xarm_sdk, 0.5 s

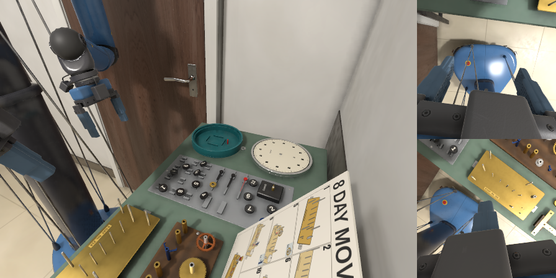R 343 -219 230, 34 31 -89, 67 -74 0, 0. L 250 25 173, 27 -4 -96, -14 -99 0, 94. Base. Camera 714 -370 477, -30 77 -56, 94 35 -2
right.set_servo_cartesian([342.9, -218.7, 229.6, 179.9, -27.2, 42.2])
right.set_gripper_position(0)
left.set_servo_cartesian([250.4, 25.3, 173.3, -180.0, -16.1, -8.1])
left.set_gripper_position(850)
base.move(0.0, 0.0, 0.0)

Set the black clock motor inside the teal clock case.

right.set_servo_cartesian([345.1, -218.9, 228.7, 180.0, -27.1, 42.1])
left.set_servo_cartesian([252.7, 25.0, 172.6, -180.0, -15.9, -8.1])
base.move(85.6, -21.4, 2.1)
